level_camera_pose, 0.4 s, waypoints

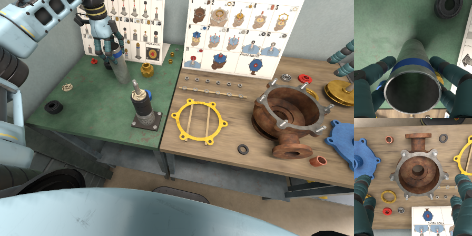R 365 169 210, 0 100 0, -98 0 21, 112, tips 19 -66 131, 19 66 131, -19 66 131, -19 -66 131. L -245 341 503, 0 100 0, 21 0 98, 45, tips 19 30 131, 19 -31 131, -19 -33 131, -19 33 131. Base. Camera 1289, 0 85 53, 100 0 0
R591542303500600500402500521112t500500500i500500500m500500500r500500500 L439585376500600500521500598045t500500500i500500500m500500500r500500500 B500500500

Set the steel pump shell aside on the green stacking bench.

L439586376500600500521500598070t500514500i500489500m500492500r500509500
